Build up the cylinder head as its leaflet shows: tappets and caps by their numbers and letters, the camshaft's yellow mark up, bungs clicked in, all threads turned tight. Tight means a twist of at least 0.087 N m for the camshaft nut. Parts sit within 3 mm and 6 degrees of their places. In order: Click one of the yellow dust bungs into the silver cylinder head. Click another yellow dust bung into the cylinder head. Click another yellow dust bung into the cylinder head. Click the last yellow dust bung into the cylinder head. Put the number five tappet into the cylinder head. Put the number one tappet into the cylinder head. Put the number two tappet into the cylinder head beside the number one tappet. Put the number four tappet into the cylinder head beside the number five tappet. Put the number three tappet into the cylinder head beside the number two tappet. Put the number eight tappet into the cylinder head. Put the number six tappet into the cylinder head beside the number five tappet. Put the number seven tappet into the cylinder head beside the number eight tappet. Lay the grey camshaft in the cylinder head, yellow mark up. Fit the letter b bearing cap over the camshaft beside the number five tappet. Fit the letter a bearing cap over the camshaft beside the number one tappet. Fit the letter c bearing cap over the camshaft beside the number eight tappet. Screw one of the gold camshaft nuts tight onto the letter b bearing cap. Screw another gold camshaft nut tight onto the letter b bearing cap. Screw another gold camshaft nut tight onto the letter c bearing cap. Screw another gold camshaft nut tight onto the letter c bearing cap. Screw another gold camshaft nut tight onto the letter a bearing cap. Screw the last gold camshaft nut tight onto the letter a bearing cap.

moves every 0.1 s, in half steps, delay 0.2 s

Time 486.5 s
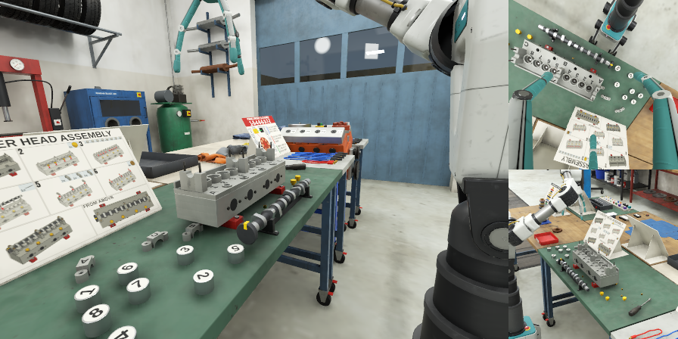C514 R480475405500600500447500416175t500404700i583548700m417548700e560417447

R501498496
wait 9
B505498500
B517493500
B532486500
R497502508 B541481500
B541481500
B533485500
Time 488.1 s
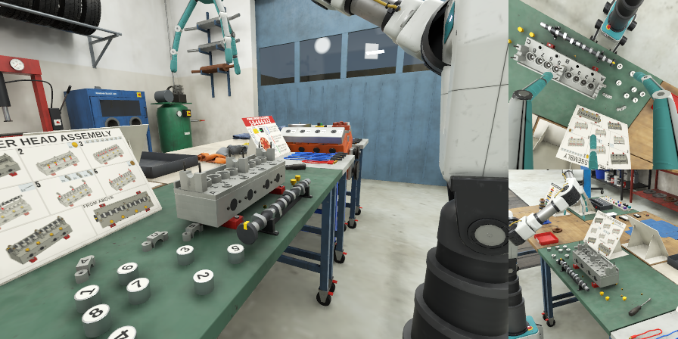C514 R475474410500600500447500415175t500404700i583548700m417548700e556417453

B519492500
hold
hold
hold
hold
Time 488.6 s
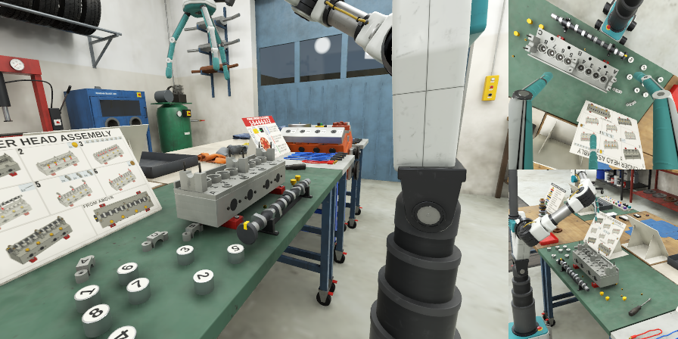C514 R468475426500600499446499416175t500404700i583548700m417548700e548417466

hold
hold
hold
hold
hold
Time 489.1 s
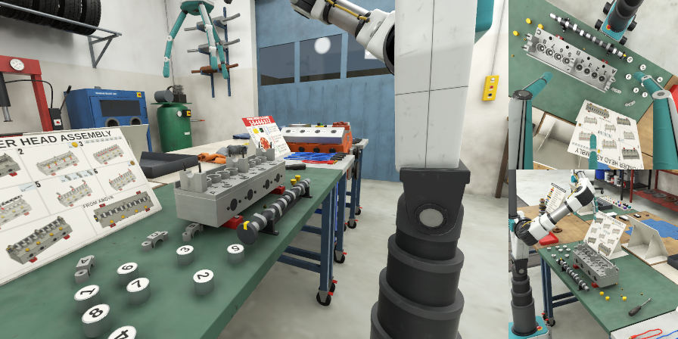C514 R467475423500600500447500415175t500404700i583548700m417548700e547417466

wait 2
R499498497
R496500502503500502500
R493504507504498505500
R488506511507496507500
R485508516509496508500
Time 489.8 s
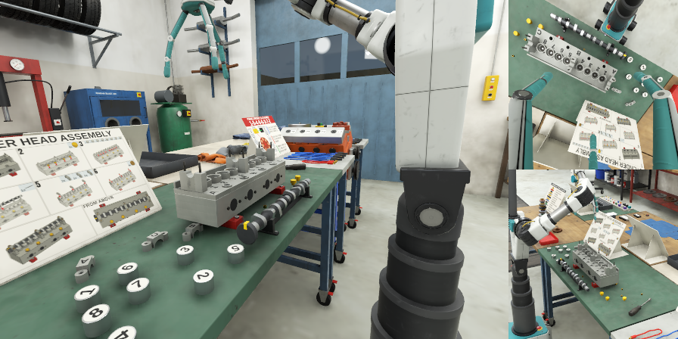C514 R467475424500600500447500416175t500404700i583548700m417548700e548417466

R477510521512494510500
R472512525513494513500
R469512530516492515500e497520515
R465510535520490518500
R462510537522488521500
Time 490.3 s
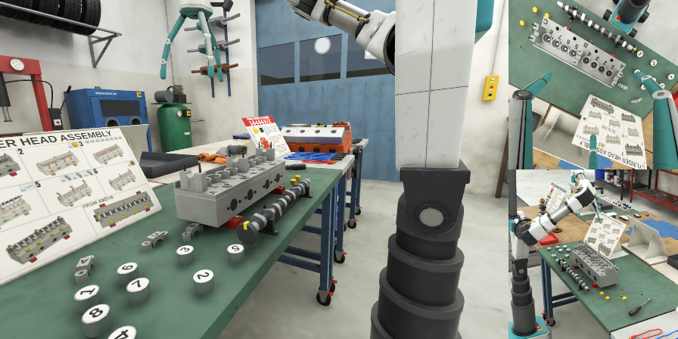C514 R463477429493600507450502414175t500404700i583548700m417548700e548418467

R456508538524486523500e501520517
R454506537525482524500e500524519
R450504537527480525500e499528521
R449500534530478527500e501526520
R447496530534476529500e503526521
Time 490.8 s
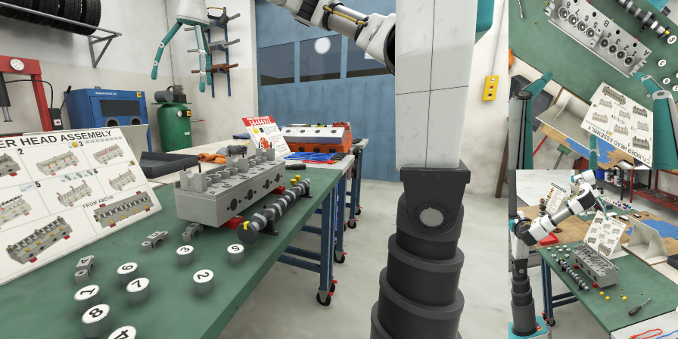C514 R453479438478595520457509410175t500404700i583548700m417548700e547422470

R447490523535472530500e502530523
R447486515537468531500e504532524
R449480505537466531500e505532525
R453474495539462532500e505534525
R456468483540460533500e505536525
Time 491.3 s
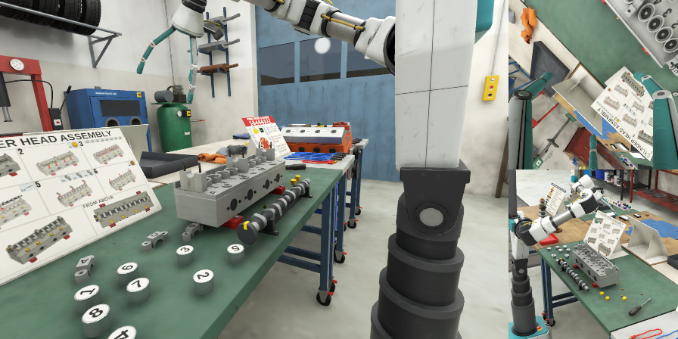C514 R440478446454582535471524407175t500404700i583548700m417548700e547427474

R461466468541458536500e507538526
R466460454536460540500e507540526
R472452441524462547500e512542529
R478442428504466555500e517544533
R483434420478470562500e523542534
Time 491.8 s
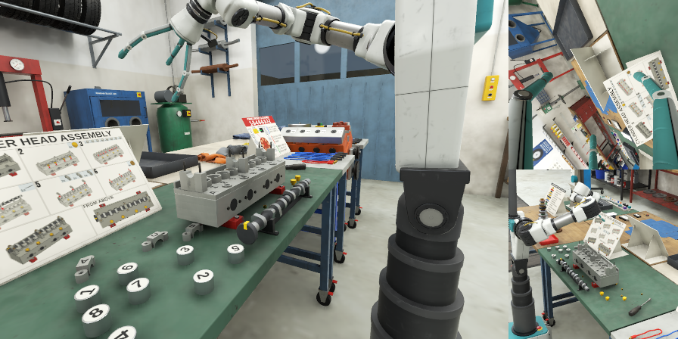C514 R428470443426556538489545412175t500404700i583548700m417548700e548434478

R493430416456470564500e529542536
R504432414440470559500e531542537
R515438414432466549500e532542535
R528448413430462541500e531542532
R541458412433456533500e536542533
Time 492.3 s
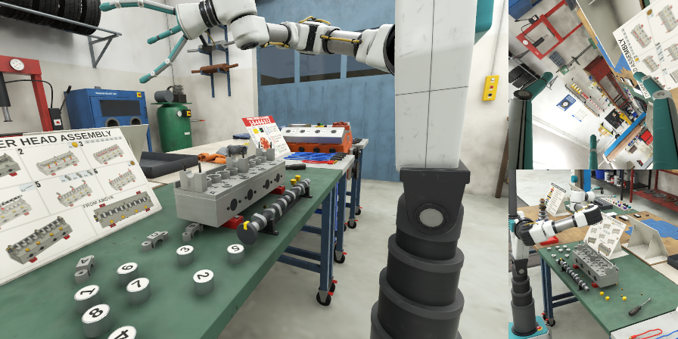C514 R423454425403521514492526404175t500404700i583548700m417548700e552441484

R553468415437452523500e544538536
R561470432445448514500e558528536
R561470466465448506500e577516536
R546472511492456502500e589508536
R528476549518466502500e591502533
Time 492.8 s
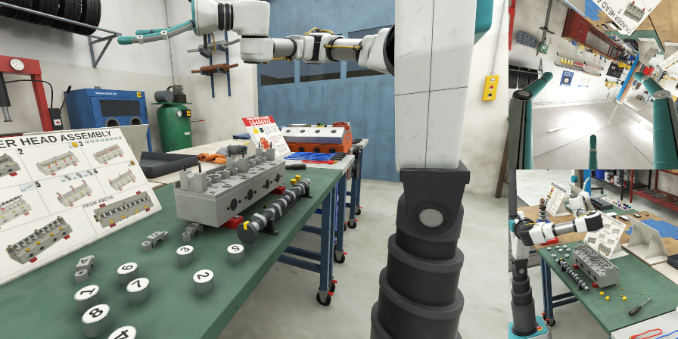C514 R432443406402496479522479405175t500404700i583548700m417548700e560448490

R510488569537472502500e575506525
R499508578549478501500
R495532585559480498500
R497554596562484493500e535524513
R499572612564488487500e532526514
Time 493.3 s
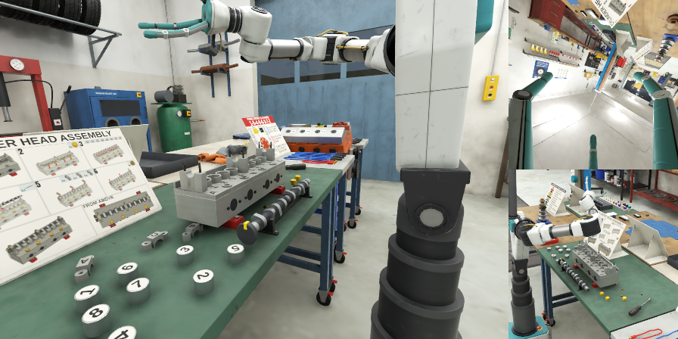C514 R438440412411499455545489412175t500404700i583548700m417548700e576448496

R505588632564492479500e533520512
R514598647561496473500e531520511
R524602661557500468500e532514509
R538604673553504463500e526516508
R551604681549508458500e529512507
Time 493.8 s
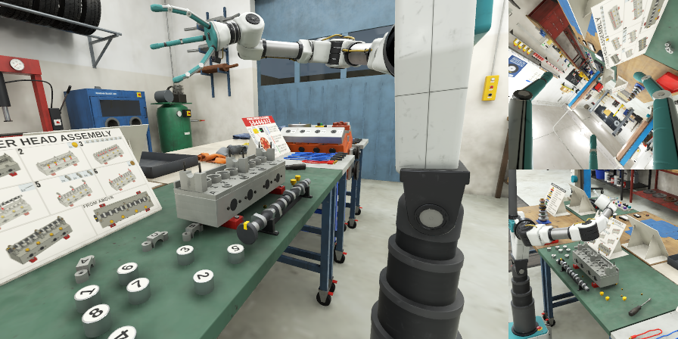C514 R439458438417529453554523419175t500404700i583548700m417548700e583451499

R565602686544512455500e523514505
R580596684539514451500e521510504
R593588680533516450500e521510504
R604576670528516449500e519506503
R614570658524518449500e519508503
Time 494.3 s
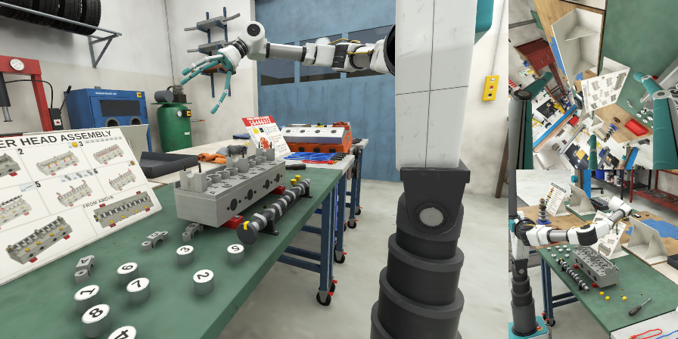C514 R451483479429565474558534426175t500404700i583548700m417548700e590455500

R622562646521518449500e515508503
R626554633516520450500e515508503
R625544615511520454500e513504502
R624536600507520457500e511506502
R619530585505518460500e511508502
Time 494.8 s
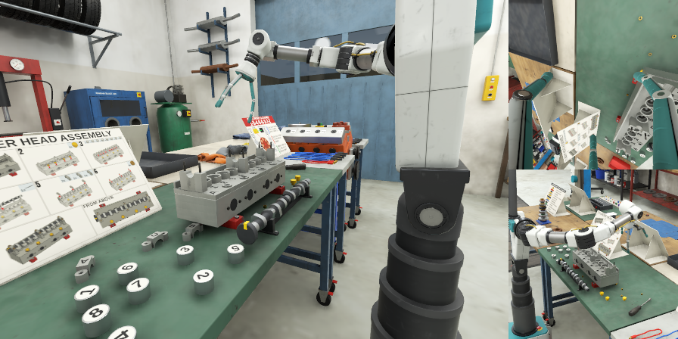C514 R477501515456589494560524423175t500404700i583548700m417548700e595456501

R612524573504518462500e509508501
R604518561503516466500e509506501
R594512547501516469500
R583508538499514476500
R570504529497512479500
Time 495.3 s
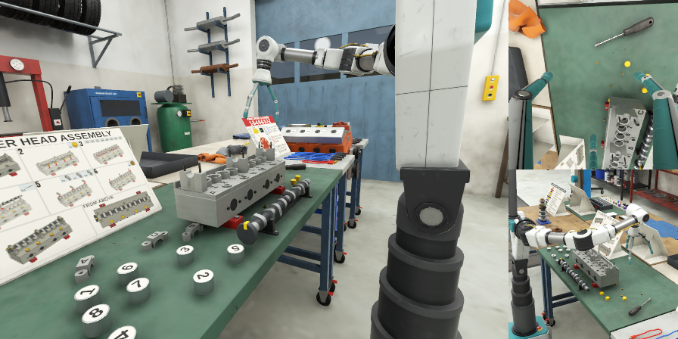C514 R504509535483598501554510416175t500404700i583548700m417548700e598458501

R556502520499508483500
R542500513500506486500
R529500507499504490500
hold
R508498498
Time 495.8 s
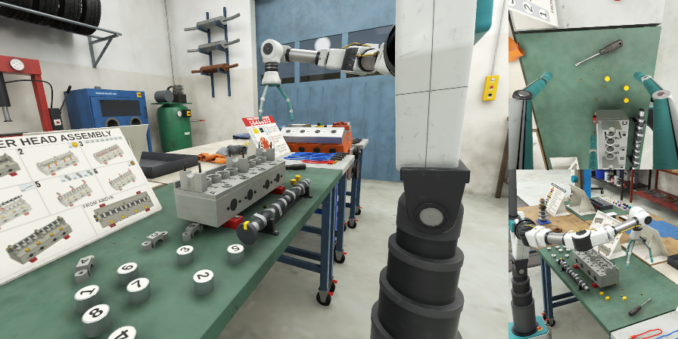C514 R520510541498600500547501412175t500404700i583548700m417548700e600457501

hold
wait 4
R501496496
R502494494
hold
hold
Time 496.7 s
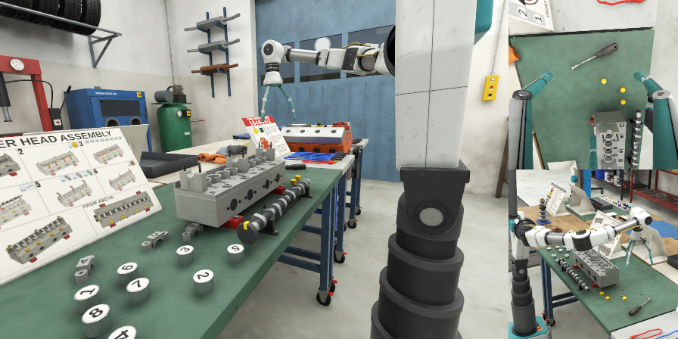C514 R522511542500600500547500411175t500404700i583548700m417548700e600457501

R501496496
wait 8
R505520492t500505500i495497500m505497500
R512548486t500511500i490495500m510495500
R520588477t500512500i490494500m510494500
R527618470t500511500i491494500m509494500
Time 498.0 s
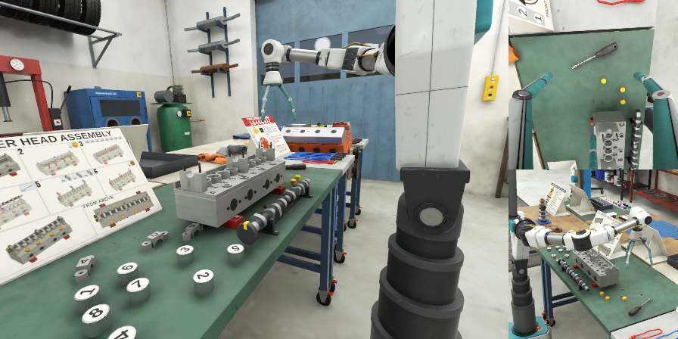C514 R522511542500600500547500411175t500405700i582547700m418547700e600457501

R530640465t500511500i491494500m510494500
R534648463500500500500t500511500i490495500m510495500
R531648463t500511500i490495500m510495500
R528640468t500511500i490495500m510494500
R520614477t500511500i490494500m510494500
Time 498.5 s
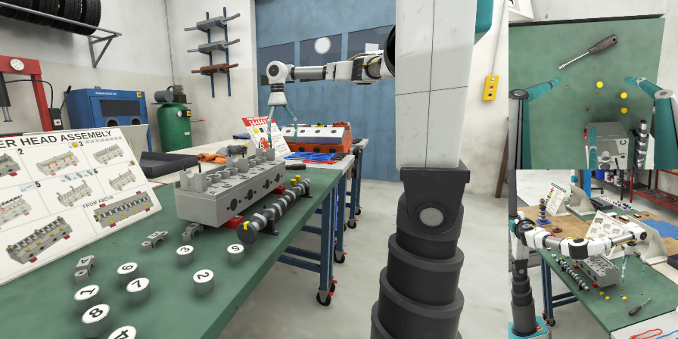C514 R528536536500600500547500411136t500425700i565537700m436537700e610467502

R512584486t500511500i490494500m510494500
R504546493t500511500i490494500m510494500
Rt500511500i490494500m510494500
Rt500512500i490494500m510494500
Rt500512500i490494500m510494500
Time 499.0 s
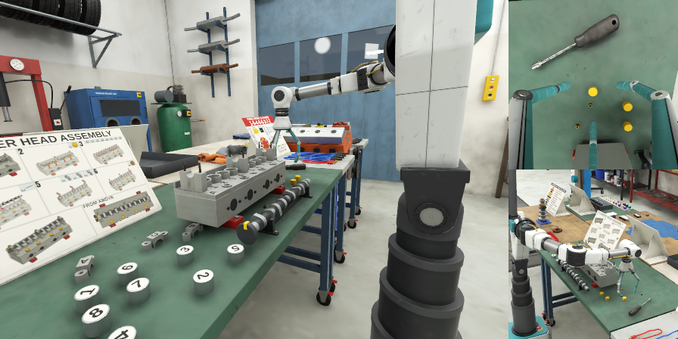C514 R531559532500600500546500411100t500443700i549528700m451528700e615474501

Rt500512500i490494500m510494500
Rt500512500i490494500m511494500
Rt500512500i489494500m511494500
Rt500513500i489494500m511494500
Rt500506498i493496498m507496498
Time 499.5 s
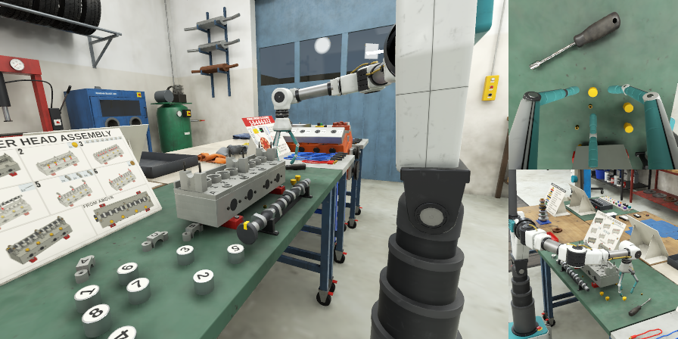C514 R531560532500600500546500411063t500463700i533519700m467519700e615474501

Rt500521493i475485491m525485491
Rt500501500i497498500m502499500
Rt500510498i487493497m512493497
Rt500491504i511506505m489507505
hold
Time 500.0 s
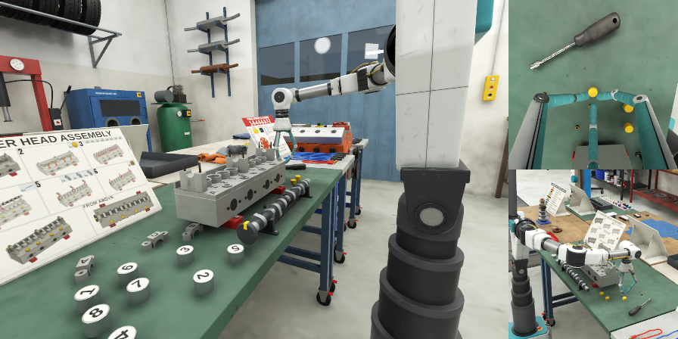C514 R531560532500600500546500411013t500485696i510506695m490506695e615474501

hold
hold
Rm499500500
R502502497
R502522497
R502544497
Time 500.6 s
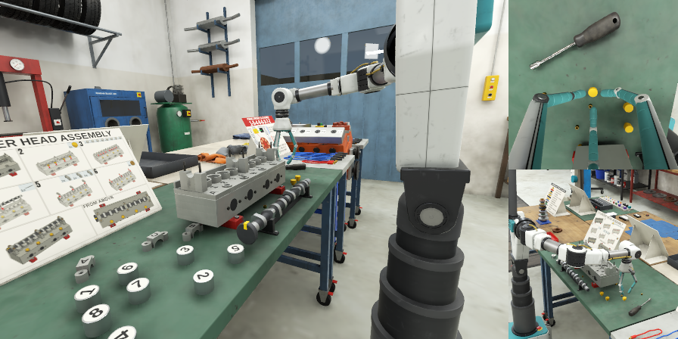C514 R531560532500600500546500411035t500476700i521512700m479512700e615474501

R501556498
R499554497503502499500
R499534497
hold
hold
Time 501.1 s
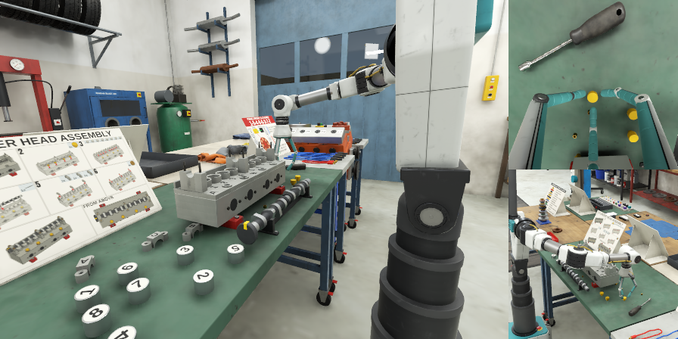C514 R532569532500600500546500411035t500476700i521512700m479512700e613477501

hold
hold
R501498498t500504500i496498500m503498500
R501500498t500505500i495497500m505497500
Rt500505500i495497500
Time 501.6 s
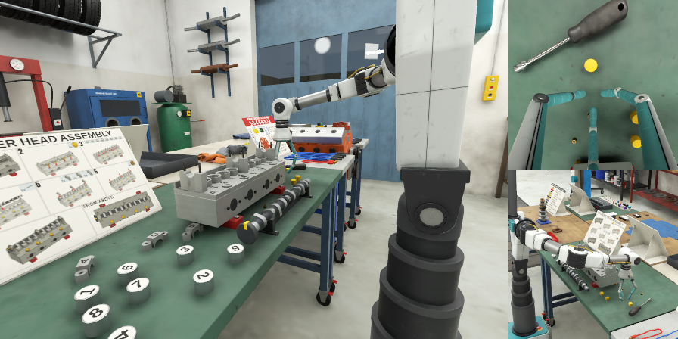C514 R532571532500600501546501411035t500476700i521512700m479512700e613477501

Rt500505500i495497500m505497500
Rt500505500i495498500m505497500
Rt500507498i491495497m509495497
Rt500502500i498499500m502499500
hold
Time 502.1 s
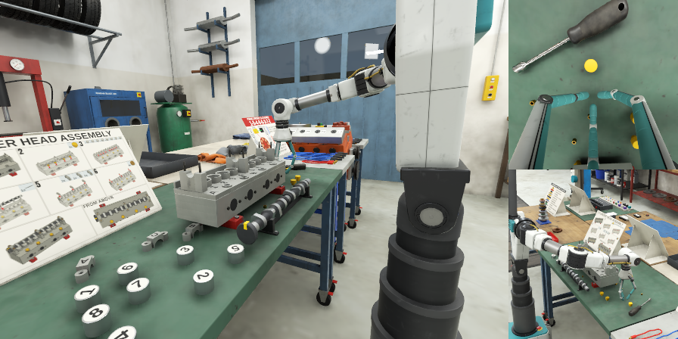C514 R532571532500600501546501411019t500484700i514508700m486508700e613477501

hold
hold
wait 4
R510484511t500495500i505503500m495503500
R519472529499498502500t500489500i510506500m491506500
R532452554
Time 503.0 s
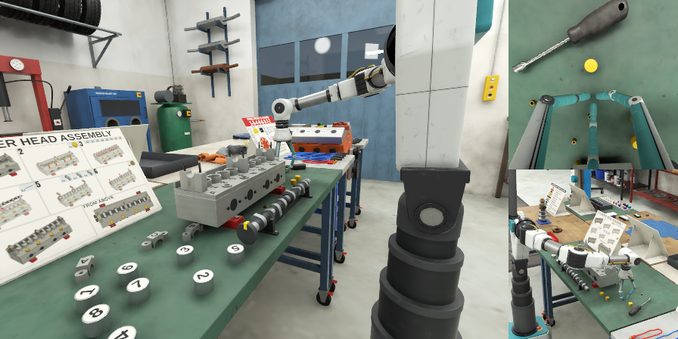C514 R532571532500600501546501411014t500486700i511507700m488507700e613477501

R542444568t500495500m495503500
R539446564498500499500
R532458550498500499500
R516472527
hold
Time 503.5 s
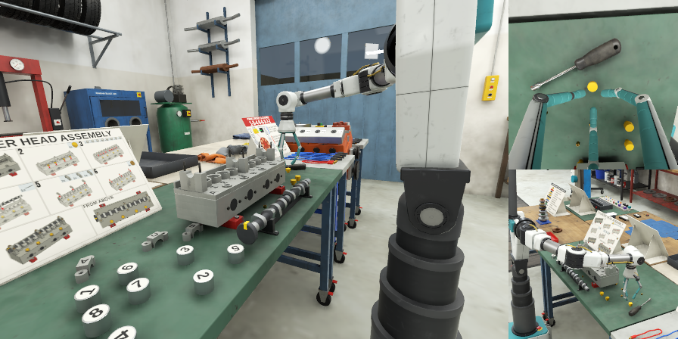C514 R539562544500600500546500411036t500476700i521512700m479512700e616475501

R503494499
hold
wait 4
R501518498
R501540498502500501500e489508502
R501558498
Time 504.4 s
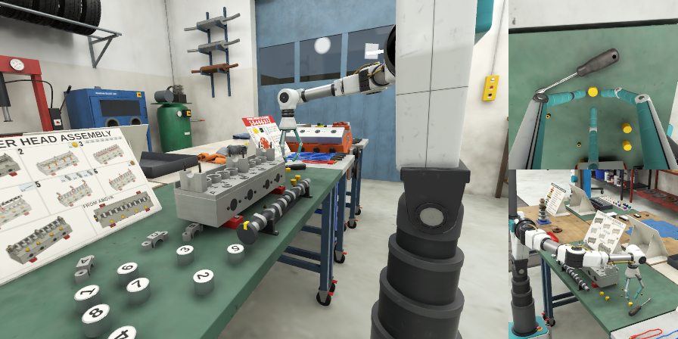C514 R540560547500600499546500411036t500476700i521512700m479512700e616475501

R499554497
R501536496
hold
R502502497
hold
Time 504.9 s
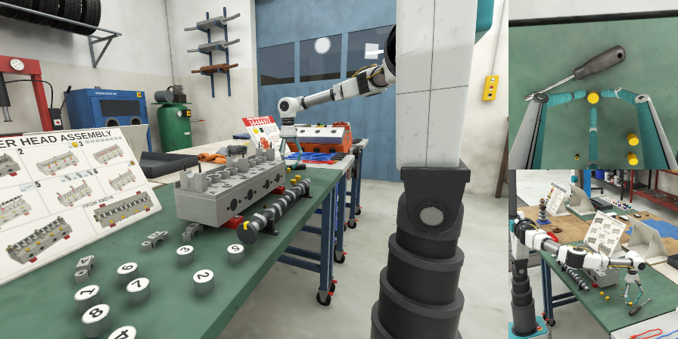C514 R540570547500600500547500411036t500476700i521512700m479512700e615477501

hold
R501498498t500503500i497498500m503498500
R499500497t500509500i492495500m505497500
Rt500505500i495497500
Rt500505500i495497500m505497500
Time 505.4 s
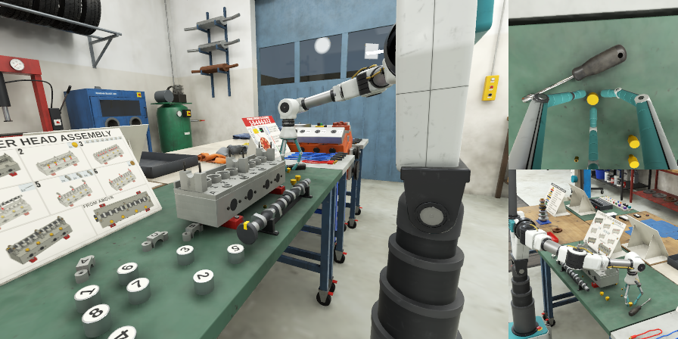C514 R540571547499600500546500411032t500477700i520511700m480512700e615477501

Rt500504500i497498500m505497500
Rt500511496i487492495m512493495
Rt500520492i475486488m524486489
Rt500521491i473485487m526485487
Ri472484487m527484487
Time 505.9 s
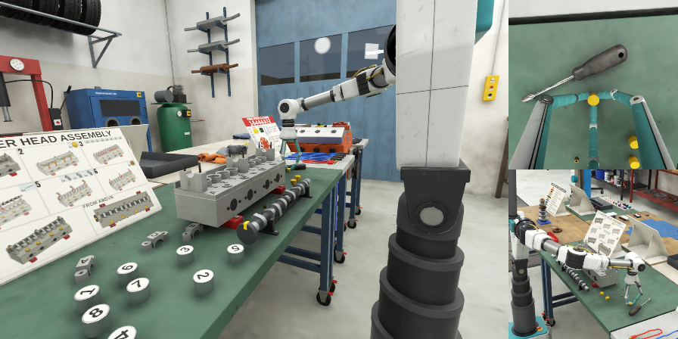C514 R540571547499600500546500411018t500485699i513508700m486509699e615477501

Rt500523491i469482484m531481484
Ri467481483m532480483
Rt500524490
hold
hold
R501474498t500523491
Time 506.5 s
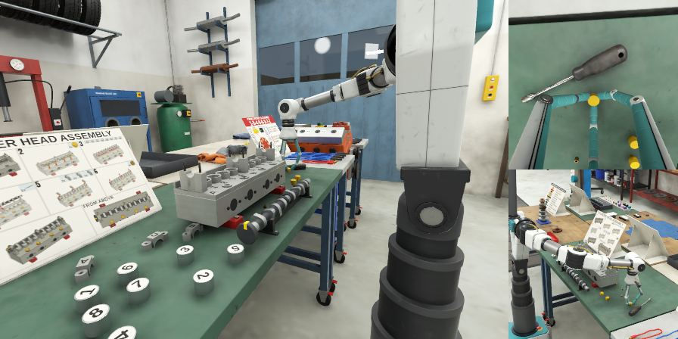C514 R540571547499600500546500411016t500487698i513507699m486509699e615477501

R501448496
R497410483500496500500
R491386463500492500500
R481376437501486498500
R475380414501482498500
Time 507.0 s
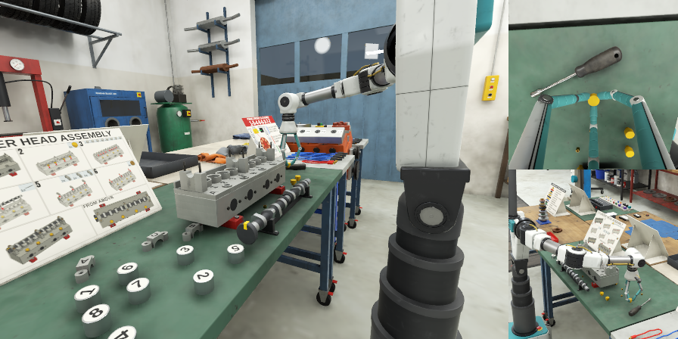C514 R540562546499600500547500412016t500487698i513508699m486509699e616475501

R468390395499478497500
R466400384498474499500
R462410375498472499500i466482483m533480483e492476502
R461416369498470499500
R460424364498470499500
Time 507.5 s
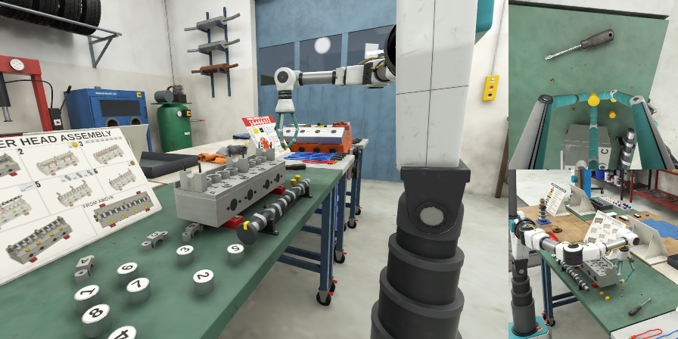C514 R533539527500600501560501420016t500487698i513508699m486509699e619470500

R458432363498470499500
R458442360498470499500
R457454357498472499500
R458478356498474499500e442484505
R459508361498476499500e445494504
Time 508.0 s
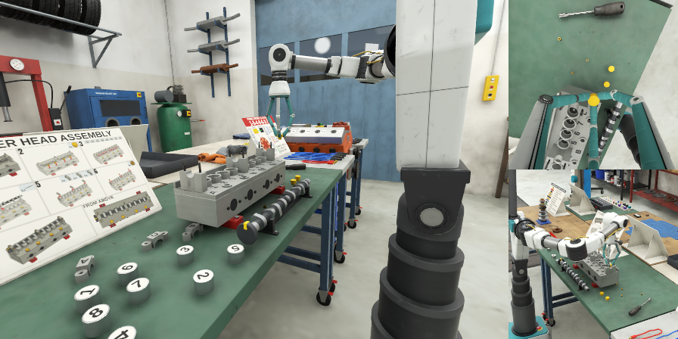C514 R524524498500600501576501435016t500487698i512508699m486509699e613465501

R467552385497478501500e453506503
R477586418497482501500
R489592455497488501500
R495572478499492502500
R500540493
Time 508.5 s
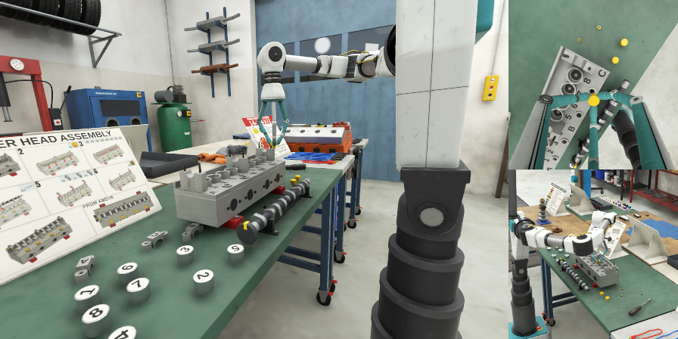C514 R517532474500600500586500449016t500487698i512508699m486509699e601464502

hold
hold
hold
hold
Ri465483482
hold
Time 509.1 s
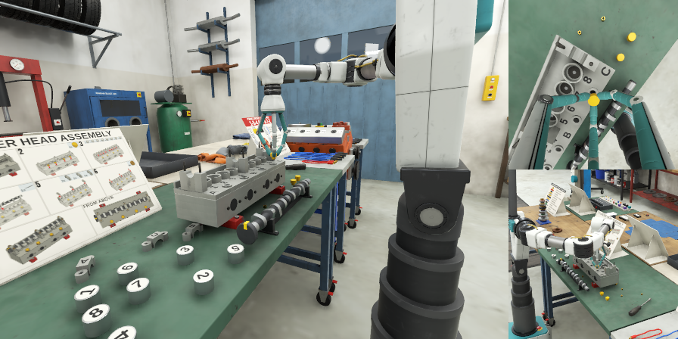C514 R516539472499600500587501451016t500487698i512508699m486509699e600468502

hold
R499506497
R497516498t500522492m533481483
R497522498
R497520498
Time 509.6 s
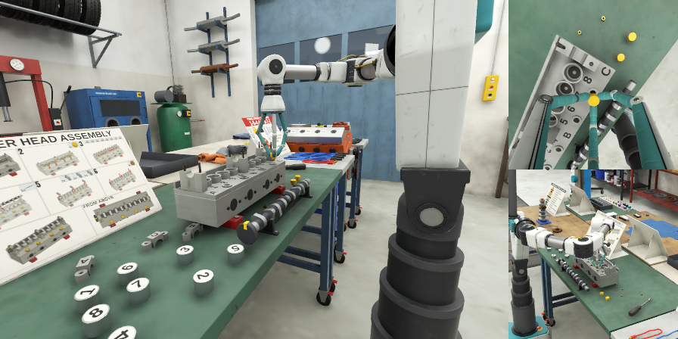C514 R516540472499600500587501451016t500487698i512508699m486509699e600468502

R499520497
R501520498
R501520498
R499522497
R499522497
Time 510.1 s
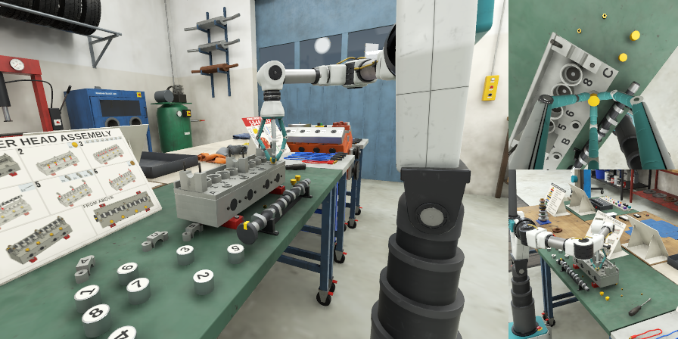C514 R516544473499600500587501451016t500487698i512508699m486509699e600469502

R499522497
R499514497
R501506496t500524490i468480484m532481484
R501500496
R501494496
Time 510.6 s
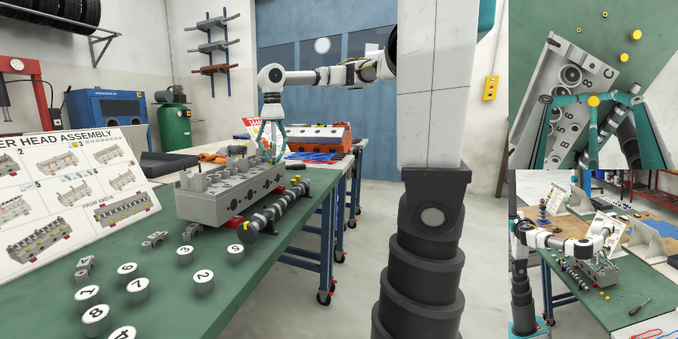C514 R516546473499600500587501451016t500487698i512508698m486509699e599470502

hold
R501494496
hold
hold
Rt500513495i483490493m517490493
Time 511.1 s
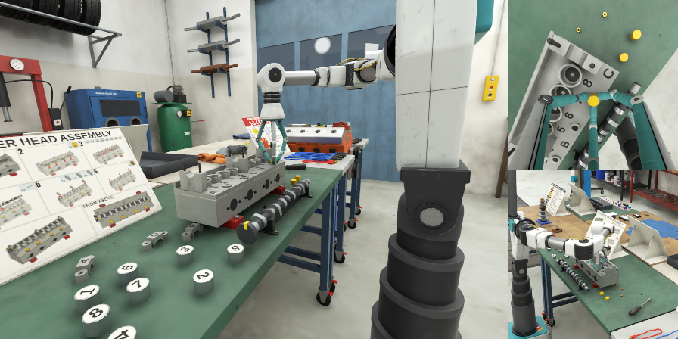C514 R516546473500600500587500451016t500487698i512508698m486508699e600470502

Rt500499500i499500500m500500501
Ri501500500m499500500
Rt500499500i501501500m499501500
Rt500499499i501501499m499501499
Rt500498500i501501500m498501500
Rt500493501i505503500m495502500
hold
Rt500495501
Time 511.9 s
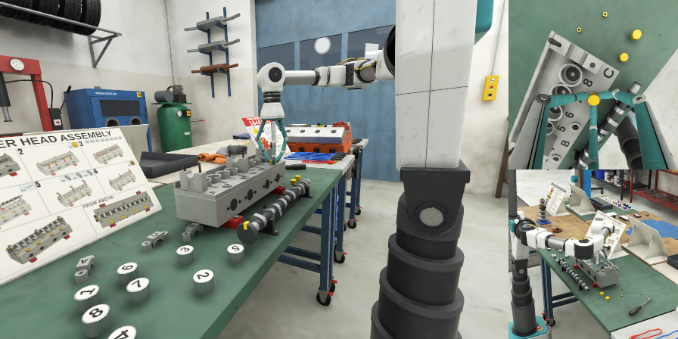C514 R516545473499600500587501451024t500483698i516510699m483510699e600470502

Ri502501500
R499488497
R499468497t500499500
R508442505
R525418521
R548414543
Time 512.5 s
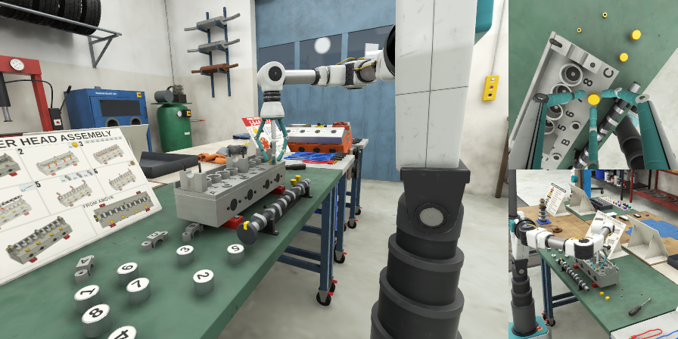C514 R516544473499600500587500451035t500476699i521513699m479512699e600470502

R571424568501502498500e588484493
R586462580499504497500e606494488
R590508585499506497500
R577558572
R556598553501504498500
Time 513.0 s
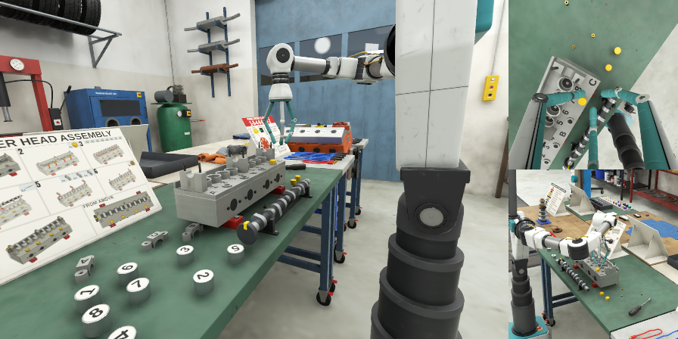C514 R526529483499600500587501450035t500476699i521513699m479512699e613466501

R534620532501504498500
R518626516
R510610507
R504584501502502501500
R502552497
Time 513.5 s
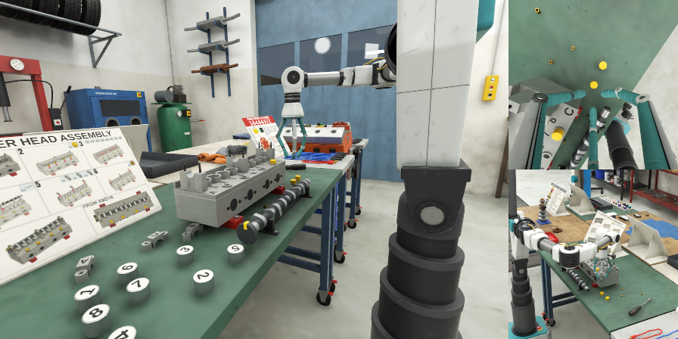C514 R538548494501600499585499447035t500476699i521513699m479512699e626471499

hold
hold
hold
hold
hold
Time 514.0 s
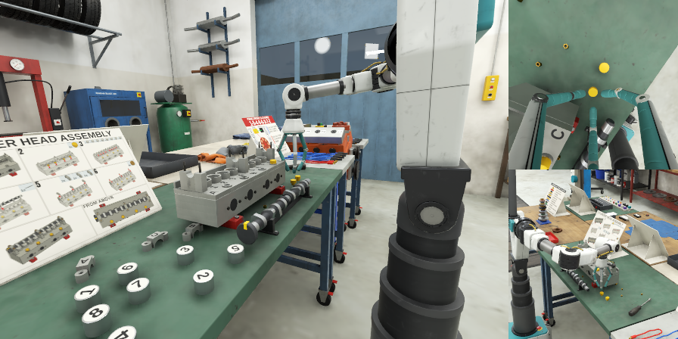C514 R538560495500600500584500446035t500476699i521513699m479512699e626474499

hold
R501498498
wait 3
R499520497
R501542498
R501558498
R501554498
R499536497
